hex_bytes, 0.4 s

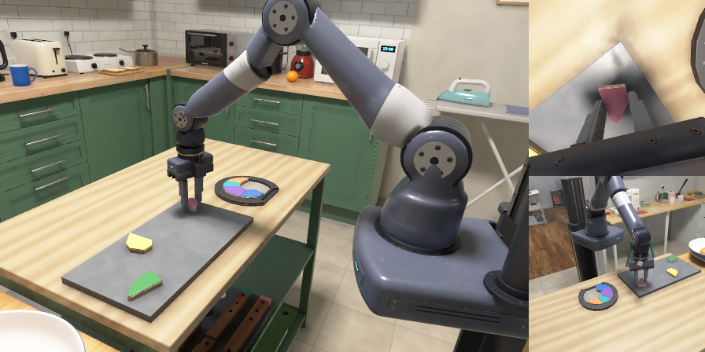R -167 458 883, 0 100 0, 70 0 71, 33. Base. Camera 1306, 2 40 92, 100 -6 0

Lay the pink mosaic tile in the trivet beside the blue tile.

7DE93E7297FF8034CAFD0800800800
